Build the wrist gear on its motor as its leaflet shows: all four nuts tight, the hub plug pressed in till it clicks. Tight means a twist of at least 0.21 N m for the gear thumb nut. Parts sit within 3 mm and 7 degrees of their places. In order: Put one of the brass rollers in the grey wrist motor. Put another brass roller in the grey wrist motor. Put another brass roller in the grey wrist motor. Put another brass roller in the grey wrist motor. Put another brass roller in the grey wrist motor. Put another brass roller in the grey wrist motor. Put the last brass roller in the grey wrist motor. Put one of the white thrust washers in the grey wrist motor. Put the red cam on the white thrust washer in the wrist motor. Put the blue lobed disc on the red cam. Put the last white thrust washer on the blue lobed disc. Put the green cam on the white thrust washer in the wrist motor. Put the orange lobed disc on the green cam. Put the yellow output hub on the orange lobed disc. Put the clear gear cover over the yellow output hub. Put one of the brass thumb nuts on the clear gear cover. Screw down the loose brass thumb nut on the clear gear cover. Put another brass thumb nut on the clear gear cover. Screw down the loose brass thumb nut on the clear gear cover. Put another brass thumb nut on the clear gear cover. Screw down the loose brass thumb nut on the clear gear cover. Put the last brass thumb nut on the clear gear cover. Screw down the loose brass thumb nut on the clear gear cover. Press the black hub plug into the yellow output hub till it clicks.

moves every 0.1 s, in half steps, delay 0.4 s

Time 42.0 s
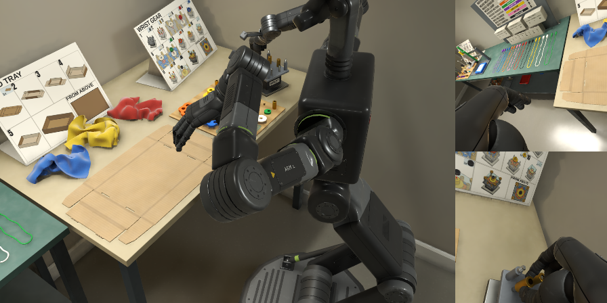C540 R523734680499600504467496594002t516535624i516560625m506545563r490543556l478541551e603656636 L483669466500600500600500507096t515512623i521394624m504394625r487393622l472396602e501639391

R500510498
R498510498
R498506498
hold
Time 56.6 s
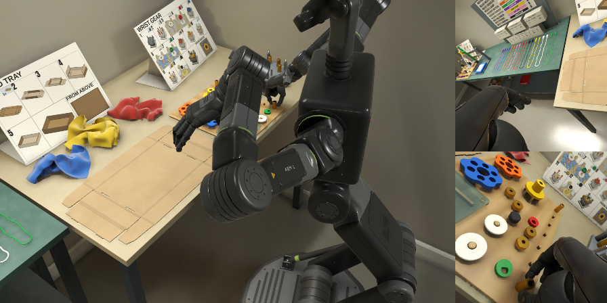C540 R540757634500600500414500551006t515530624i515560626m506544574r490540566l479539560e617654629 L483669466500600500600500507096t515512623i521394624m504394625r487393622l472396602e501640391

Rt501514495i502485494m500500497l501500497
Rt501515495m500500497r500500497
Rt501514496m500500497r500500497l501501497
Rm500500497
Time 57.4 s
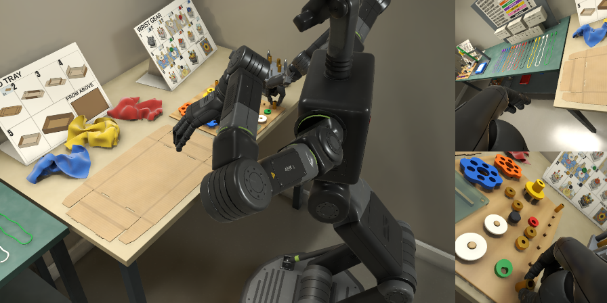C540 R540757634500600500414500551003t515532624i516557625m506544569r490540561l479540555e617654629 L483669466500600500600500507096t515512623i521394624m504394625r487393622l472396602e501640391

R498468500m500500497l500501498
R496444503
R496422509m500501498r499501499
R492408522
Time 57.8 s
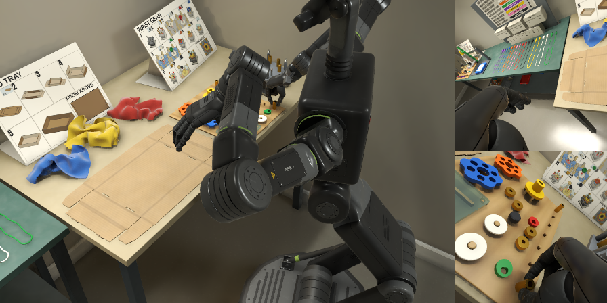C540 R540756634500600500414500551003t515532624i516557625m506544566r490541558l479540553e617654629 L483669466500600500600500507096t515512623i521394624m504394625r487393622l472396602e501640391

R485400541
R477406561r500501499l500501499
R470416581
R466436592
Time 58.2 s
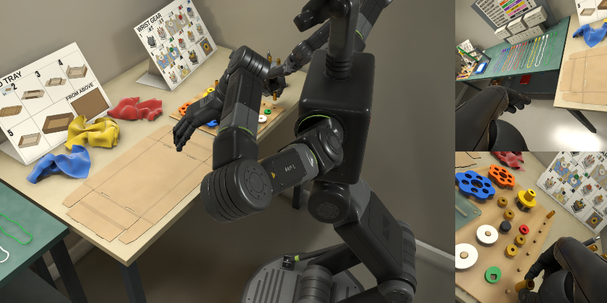C540 R540742636500600500414500551004t515532624i516557625m506545563r490542557l478541551e619641623 L483669466500600500600500507096t515512623i521394624m504394625r487393622l472396602e501640391

R463456600
R464482596
R470508583
R479526563
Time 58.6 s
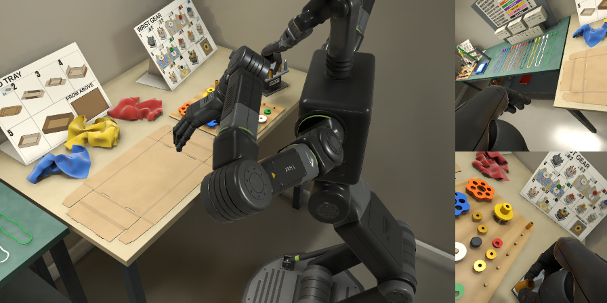C540 R536727649500600500414500551004t515532624i516557625m506545563r490542556l478542551e609624619 L483669466500600500600500507096t515512623i521394624m504394625r487393622l472396602e501640391

R490536536
R499532514
hold
hold
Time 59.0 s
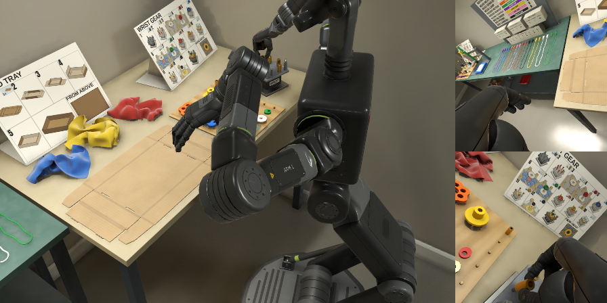C540 R528724667500600500414501550004t515532624i516557625m506545563r490542556l478542550e583615620 L482670466500600500600500507096t515512623i521394624m504394625r487393622l472396602e501640391

hold
hold
hold
hold
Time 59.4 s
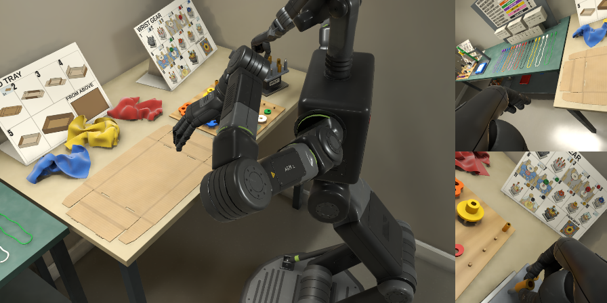C540 R528730670500600500414500551004t515532624i516557625m506545563r490542556l478542550e582621625 L483669466500600500600500507096t515512623i521394624m504394625r487393622l472396602e501640391

R500500500
hold
hold
hold
R498500498
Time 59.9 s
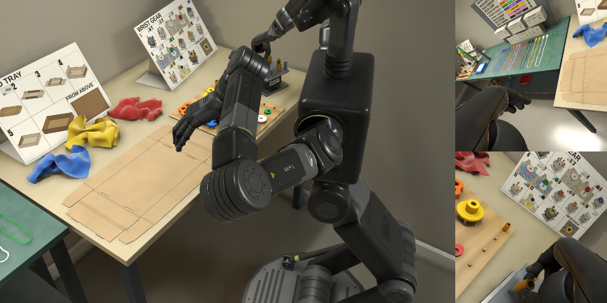C540 R528730670500600500414500551004t515532624i516557625m506545563r490542556l478542550e582621625 L483670466500600500600500507096t515512623i521394624m504394625r487393622l472396602e501640391

R496502499501500496500
R495504497503500493500
R496506499
R498510498
R498510498
R498510498
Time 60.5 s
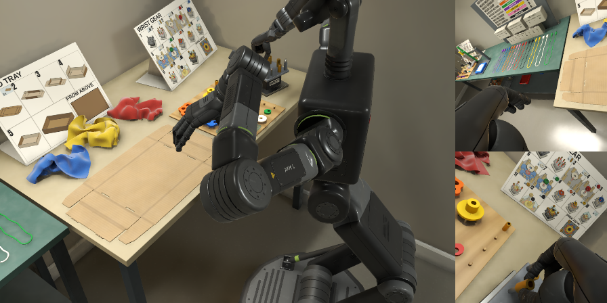C540 R528730670502600500414501551004t515532624i516557625m506545563r490542556l478542550e581621625 L483669466500600500600500507096t515512623i521394624m504394625r487393622l472396602e501640391

R498510498
R500510500
R500510498
R500510498
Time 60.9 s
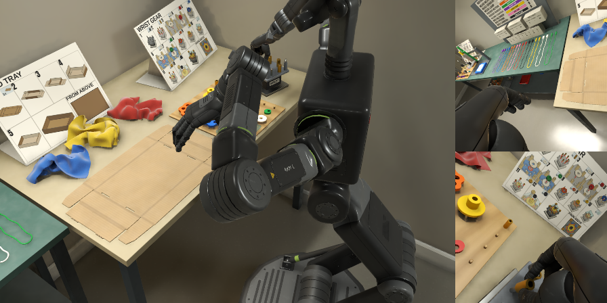C540 R528732670503600501414502551004t515532624i516557625m506545563r490542556l478542550e582623626 L483670466500600500600500507096t515512623i521394624m504394625r487393622l472396602e501640391

R498510498
R498510498
R498510498
R498510498
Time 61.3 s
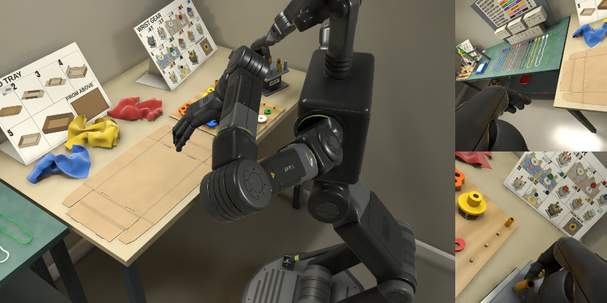C540 R528735670503600501414502551004t515532624i516557625m506545563r490542556l478542550e584626628 L483670466500600500600500507096t515512623i521394624m504394625r487393622l472396602e501640391

R498510498
R498506498
hold
hold
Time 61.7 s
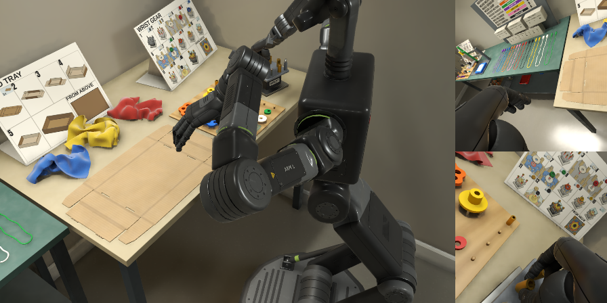C540 R528737670503600501414502551004t515532624i516557625m506545563r490542556l478542550e585628629 L483669466500600500600500507096t515512623i521394624m504394625r487393622l472396602e501640391

hold
hold
Rt500507498i501493498
Rt500501500i500499500
R500496498t500499500i500501500
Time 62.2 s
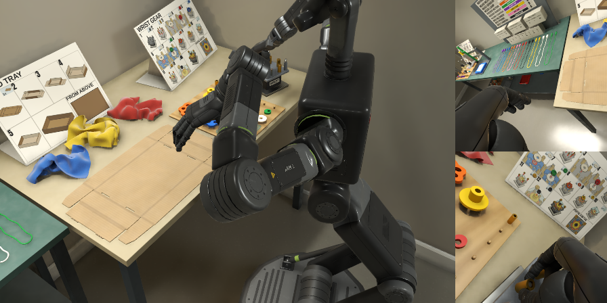C540 R528739670503600501414502551004t515532624i516558626m506545563r490542556l478542550e586630630 L483669466500600500600500507096t515512623i521394624m504394625r487393622l472396602e501640391

R498492498t500498500i500501500
R498480500t500498500i500502500
R490468500500502500500t500498500i499503500
R464466504500504500500t500495500i499508500m500498503r500500503l500499503
R434474506498508500500m500499503r500499504
R404490511498510500500t501497500m500499507r500497504l501498506
R387504514500512502500t501500500r500499505l500499503
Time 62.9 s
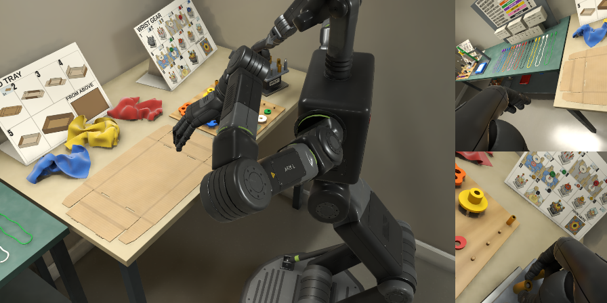C540 R527736671503600501414502551009t515529624i516560626m506545563r490542556l478542550e584626628 L483669466500600500600500507096t515512623i521394624m504394625r487393622l472396602e501640391

R383516515501512504500t500501500m500500503l501498503
R385524515501512504500m500500502r500500504l501499503
R393534513500512502500m500500502r500500502
R404542511500510502500r500500502
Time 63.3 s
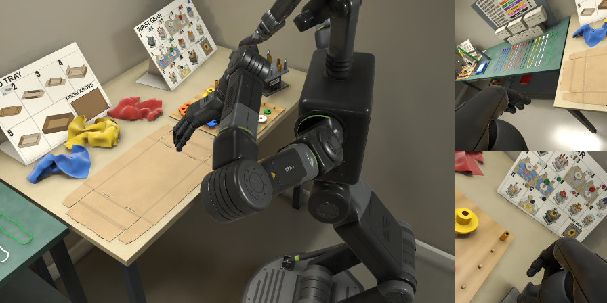C540 R513733672503600500417502556015t515525624i515567626m507544568r490540560l478540555e571624627 L483669466500600500600500507096t515512623i521394624m504394625r487393622l472396602e501640391

R428548509501508504500m500500502r500500502l500500501
R453550509503506504500m500500502l500500501
R481532507
R495510505500502502500m499500502
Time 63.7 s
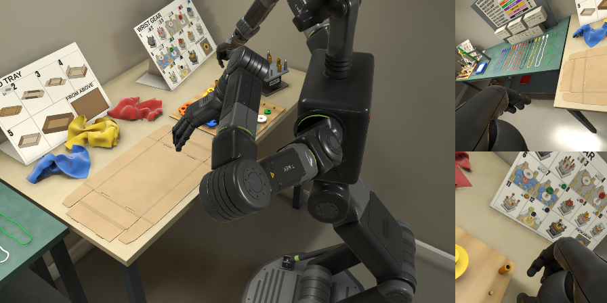C540 R488741675501600499422502563014t515526624i515568626m507544572r490540565l479539558e541633624 L482670466500600500600500507096t515512623i521394624m504394625r487393622l472396602e501640391

R501496504500502502500
hold
hold
hold
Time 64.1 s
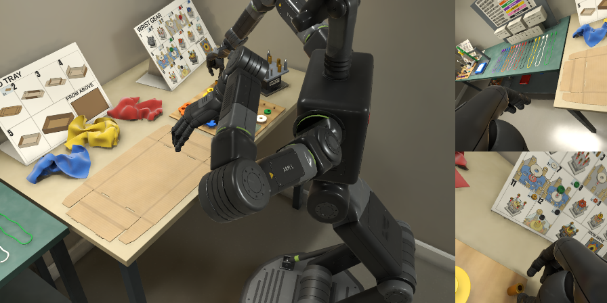C540 R482748676500600500424500565014t515526624i515568626m507543573r490540566l479539559e538641626 L482670466500600500600500507096t515512623i521394624m504394625r487393622l472396602e501640391

hold
hold
R502496498
hold
hold
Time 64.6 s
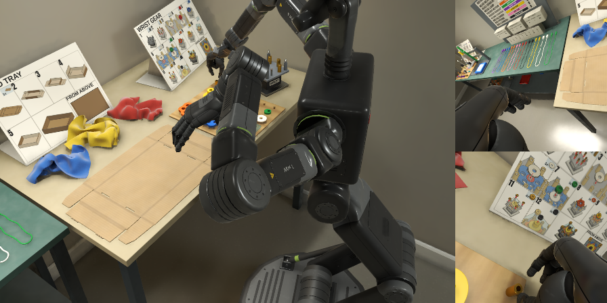C540 R482748676500600500424500565014t515526624i515568626m506543574r490540566l479539559e538642626 L482670466500600500600500507096t515512623i521394624m504394625r487393622l472396602e501640391

hold
R500518500t500496500i500504500
R500536500
R504544501
R502534502500498500500
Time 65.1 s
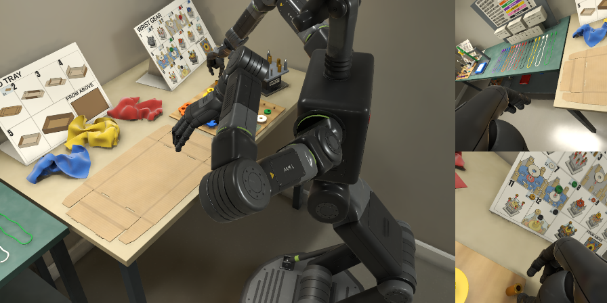C540 R482748676500600500424500565014t515526624i515568626m506543574r490540566l479539559e539641626 L482670466500600500600500507096t515512623i521394624m504394625r487393622l472396602e501640391

R502520500
hold
hold
hold
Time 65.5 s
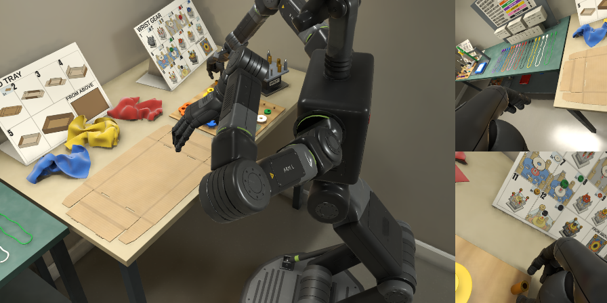C540 R482754676500600500424500565020t515523624i515571626m506543574r490540566l479539559e542647630 L482670466500600500600500507096t515512623i521394624m504394625r487393622l472396602e501640391

hold
Rt500506500i500493500
hold
Rt500506500i500493500
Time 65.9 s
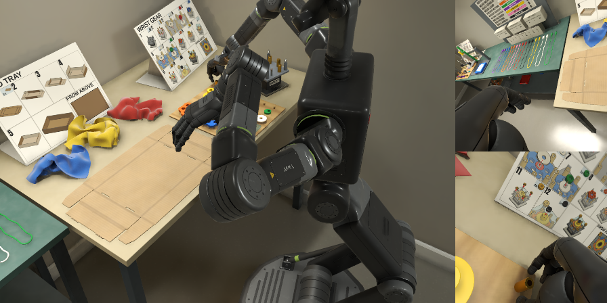C540 R482756676500600500424500565020t515522624i515572626m506543574r490540566l479539559e543650631 L482670466500600500600500507096t515512623i521394624m504394625r487393622l472396602e501640391

Rt500505500i500493500
Rt500505500i500493500
Rt500504500i501492500
Rt500505500i501492500
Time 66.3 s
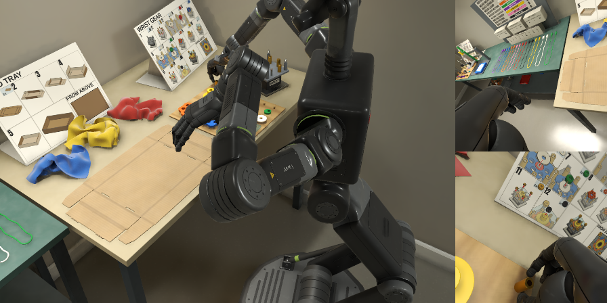C540 R482757676500600500424500565013t515527624i515566626m506543574r490540566l479539559e543650631 L482670466500600500600500507096t515512623i521394624m504394625r487393622l472396602e501640391

Rt500503499i501495498
Rt501508497i502490496m500500498r500500498l500501499
Rt501513495i502486493m501500497r500500497l501500497
Rt502515495i503485494
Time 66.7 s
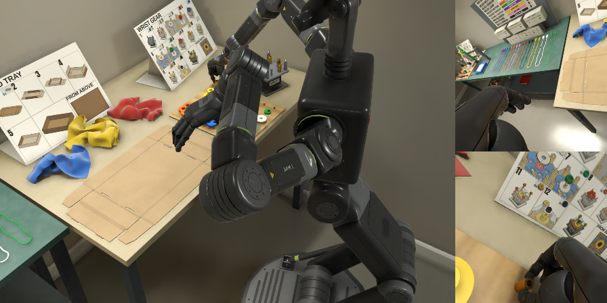C540 R482756676500600500424500565005t515531625i516559627m506543574r490540566l479539559e543650631 L482670466500600500600500507096t515512623i521394624m504394625r487393622l472396602e501640391

Rm500500497r500500497l501500497
Rm500500497r500500497l501500497
Ri501486495m500500497
Rm500500497r500500497l500500498
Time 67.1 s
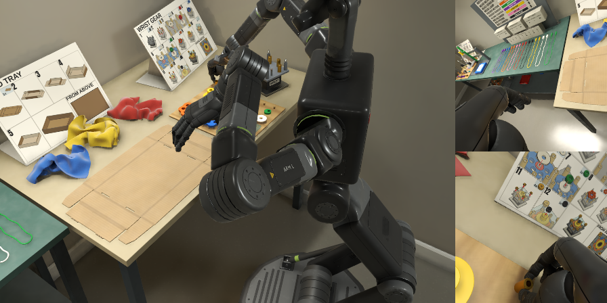C540 R482757676500600500424500565003t515532624i516557625m506544572r490540564l479539557e543650631 L482670466500600500600500507096t515512623i521394624m504394625r487393622l472396602e501640391

hold
Rt502509498i502490497m500500497r500501497l500501498
Rt502506499i501494498m500500497
R499498496l500501499
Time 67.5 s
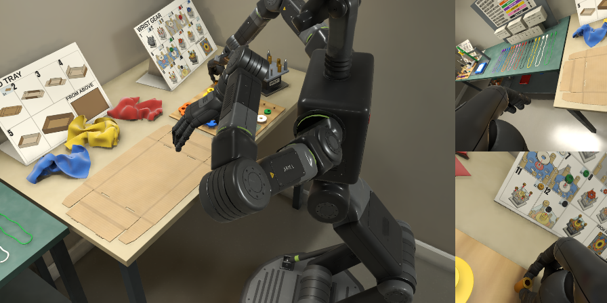C540 R482757676500600500424500565002t515533624i517557625m506544569r490540561l480539554e543650631 L482670466500600500600500507096t515512623i521394624m504394625r487393622l472396602e501640391

Rm500501499r499502499l500501500
hold
hold
R500478498
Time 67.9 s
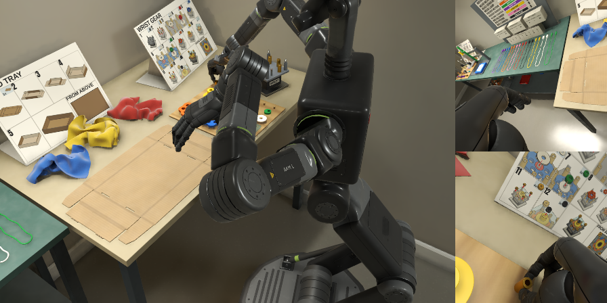C540 R482756676500600500424500565003t515532624i516558626m506544565r490541558l479540552e543650631 L482670466500600500600500507096t515512623i521394624m504394625r487393622l472396602e501640391

R504456497
R513430496i501492498
R529420493t500506498i501493498
R553412490t500507498i501492498
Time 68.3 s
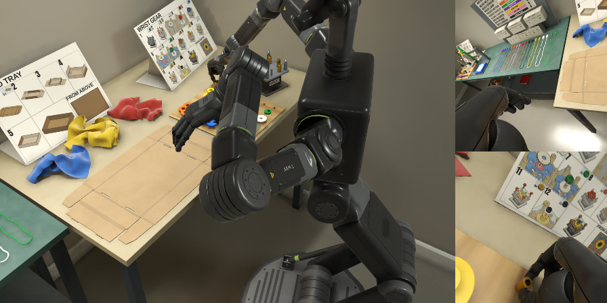C540 R482756676500600500424500565004t516533624i516558626m506545565r490542557l479541552e542649631 L482670466500600500600500507096t515512623i521394624m504394625r487393622l472396602e501640391

R577418488t500508497i501491497m500500499
R599430486t501510497i502490496l500501499
R607444485500500498500t501511497i502488496m500500498r500501499
R615456483t501513496i502488495
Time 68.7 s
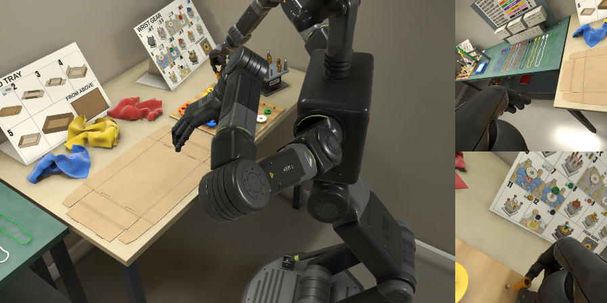C540 R485743675500600500424500565004t516533624i516558626m506545565r490542557l479541552e542639627 L482670466500600500600500507096t515512623i521394624m504394625r487393622l472396602e501640391

R615466481t501514496i502487495r500501499l500500499
R616478479i502486495r500500499
R612488480
R601498484500500498500
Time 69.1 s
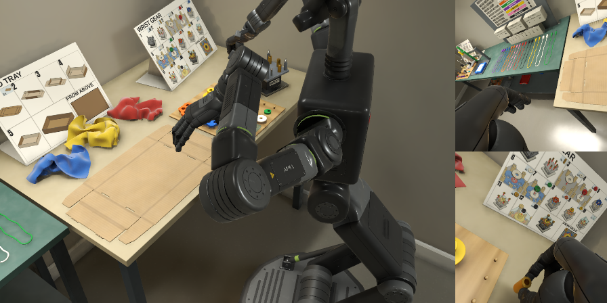C540 R508728673500600500424499565003t516533624i516557625m507545563r490543557l478542552e567622625 L483670466500600500600500507096t515512623i521394624m504394625r487393622l472396602e501640391

R585506487
R559516489
R535524492t501511497i502489496
R515518495t500507498i501493498
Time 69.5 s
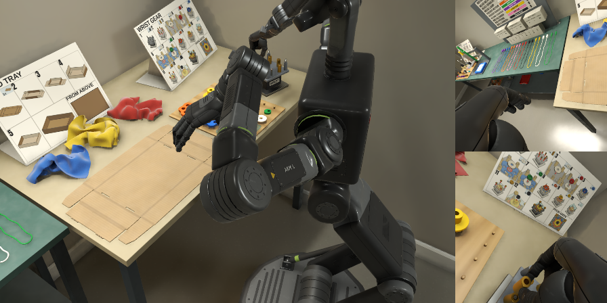C540 R530725669499600500424499565002t516533624i516556625m507545563r490543556l478542551e589619622 L483670466500600500600500507096t515512623i521394624m504394625r487393622l472396602e501640391

Rt500505498i501495498m500500501l501500501
R498498500r500500501
Rm500500502
Rt500506499r500499501l500499501
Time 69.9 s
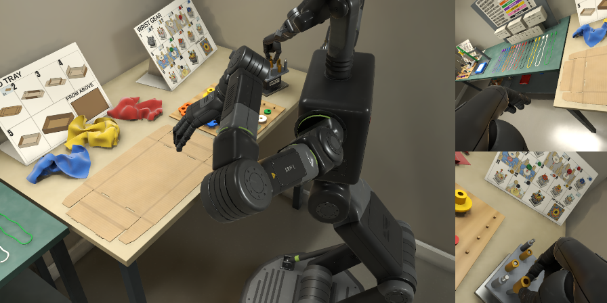C540 R539729668500600500424500565002t516533624i516557625m507545563r490543556l478542551e600623622 L483669466500600500600500507096t515512623i521394624m504394625r487393622l472396602e501640391

hold
hold
R496498501
hold
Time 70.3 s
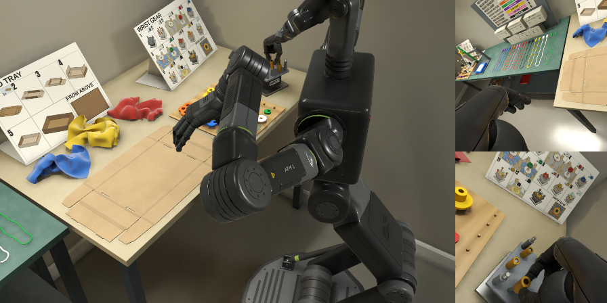C540 R539729668500600500424500565003t516533624i516557625m507545565r490543557l478541552e599623622 L483670466500600500600500507096t515512623i521394624m504394625r487393622l472396602e501640391

hold
hold
R498500500496500501500
R501504506489500504500
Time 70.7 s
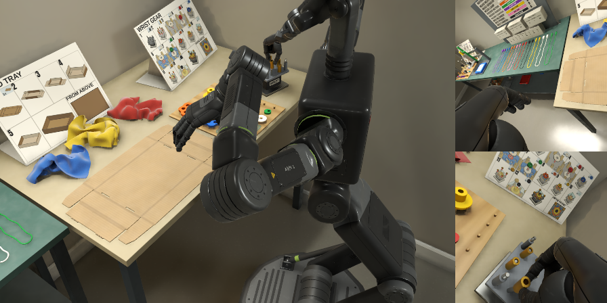C540 R539729668500600500424500565003t515533624i516557625m507545565r490542557l478541552e599623622 L483669466500600500600500507096t515512623i521394624m504394625r487393622l472396602e501640391

R502504510485500505500
R499506508
R496508503496500501500
R498510498
R500510498
